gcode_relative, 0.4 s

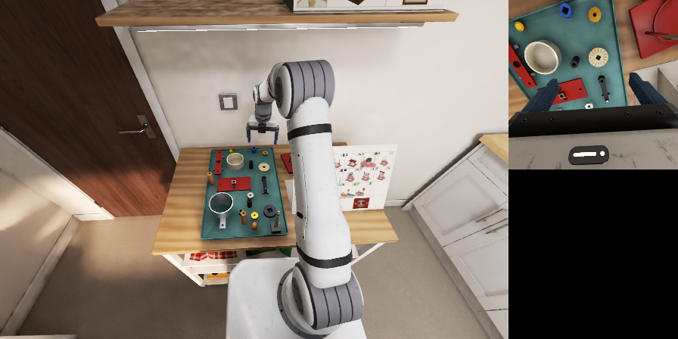R 670 85 1056, 0 -1 -100, -16 -99 1, 110. Base. Head -2 50. Camera 1 147 1638, 65 -2 -76, -4 -100 0

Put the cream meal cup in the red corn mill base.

G91 G1 X24.0 Y78.6 Z-50.4 A0.3 B0.3 C-0.5 S110.0
